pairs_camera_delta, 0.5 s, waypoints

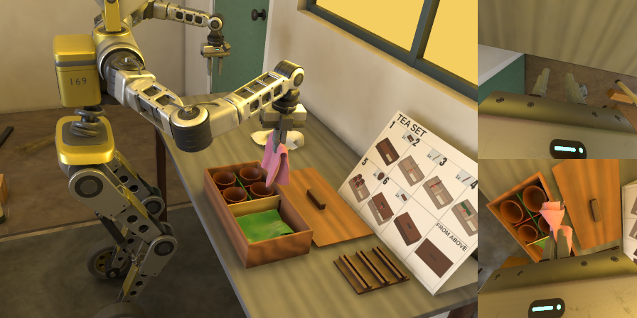R 105 -31 1208, -8 84 54, 98 -3 19, 3. L -103 -366 1883, -7 84 53, -93 14 -33, 32. Base. Camera 803, 7 -84 -53

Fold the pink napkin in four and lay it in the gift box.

R: position x=+53 y=+58 z=-62 rotation rx=+0.4 ry=-7.7 rz=-5.5 grip=-3 | L: position x=+0 y=+0 z=+0
